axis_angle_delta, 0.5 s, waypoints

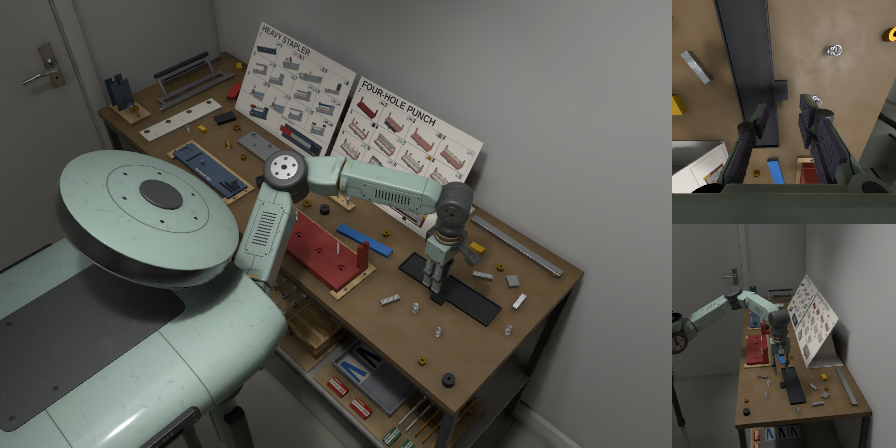R 707 -127 91, -1 1 -100, -100 0 1, 39. Base. Camera -78 -570 1201, 48 49 -73, 71 -70 0

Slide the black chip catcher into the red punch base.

position: 0.6 -0.7 -4.8; rotation: -0.12 -0.12 0.99 3.0
base: 0.0 0.0 0.0
